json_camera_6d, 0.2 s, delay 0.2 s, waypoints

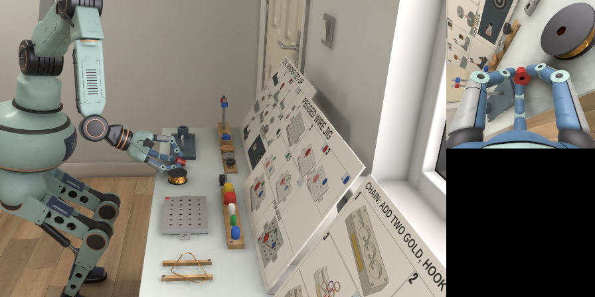R -136 33 1350, 86 35 37, -46 85 26, 24, tips 0 -18 144, 20 8 146, -19 8 145. Base. Camera 1357, 2 -92 -40
{"arm": {"position": [-0.136, 0.033, 1.350], "rotation": [0.225, 0.395, -0.891, -0.460, 0.849, 0.261], "gripper": 0.024, "thumb": [0.000, -0.018, 0.144], "index": [0.020, 0.008, 0.146], "middle": [-0.019, 0.008, 0.145]}, "base": [0.000, 0.000, 0.000]}

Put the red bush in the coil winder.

{"arm": {"position": [-0.136, 0.033, 1.350], "rotation": [0.230, 0.396, -0.889, -0.459, 0.849, 0.260], "gripper": 0.009, "thumb": [0.000, -0.012, 0.142], "index": [0.004, 0.004, 0.138], "middle": [-0.005, 0.003, 0.138]}, "base": [0.000, 0.000, 0.000]}
